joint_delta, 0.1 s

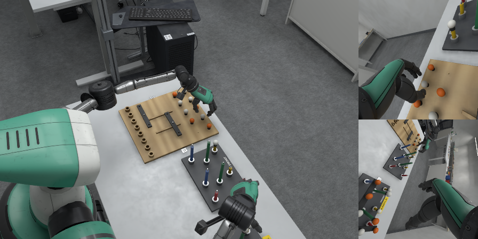R joints -1 114 39 103 121 -64 -57, 540 -309 329, 46 -27 -84, 31 94 -13, 96, tips 15 -12 123, 21 106 124, 4 106 125, -13 107 122, -28 104 102. L joints 88 36 -65 51 89 -62 -33, 722 257 52, 0 0 -100, -76 65 0, 38, tips 15 -20 124, 24 -73 125, 7 -74 125, -10 -40 66, -21 -39 60. Torso joints 151. Base. Camera 180 -571 1211, 29 56 -78, 89 -45 1

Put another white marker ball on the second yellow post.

L495495501491500505493495t500496500i500504500m500505500r500500500l500500500 B500500500
